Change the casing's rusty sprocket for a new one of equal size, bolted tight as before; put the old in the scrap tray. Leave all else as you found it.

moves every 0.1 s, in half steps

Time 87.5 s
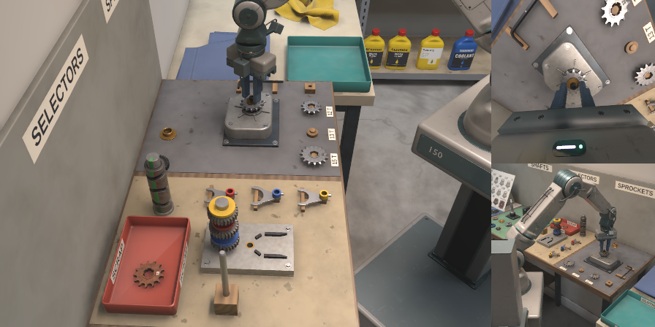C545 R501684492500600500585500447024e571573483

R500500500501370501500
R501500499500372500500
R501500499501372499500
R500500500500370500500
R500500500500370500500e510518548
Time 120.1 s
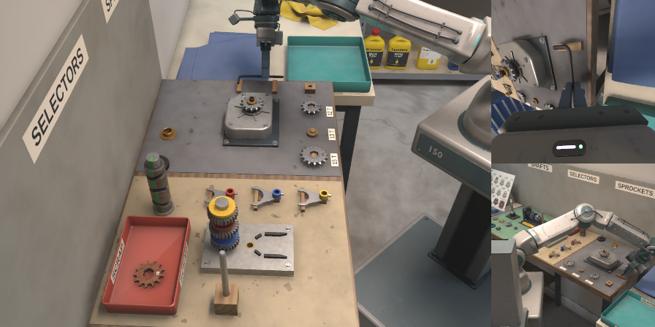C545 R510698532499586449505551586005e548615488

hold
hold
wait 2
R500504500
R500508500497500500500
R501512499496500501500
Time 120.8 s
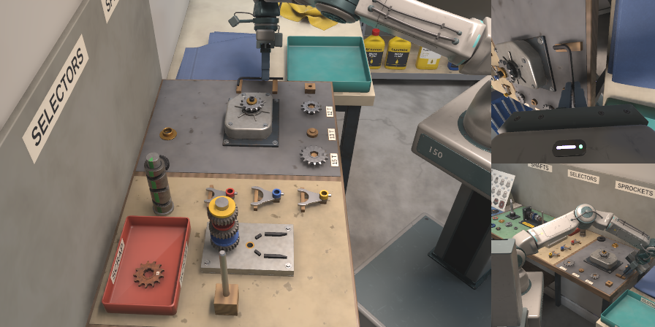C545 R510699532499586448505552586005e548616488

R503514500496500501500
R503512500496500501500
R500510500
hold
hold
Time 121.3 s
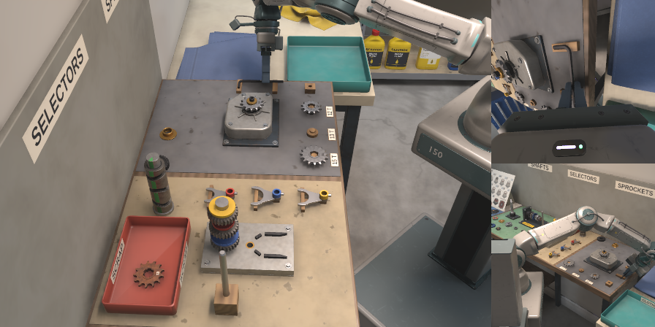C545 R510701532498584446505554584005e548618490

hold
R501502499500500500510
hold
hold
hold
R500498503
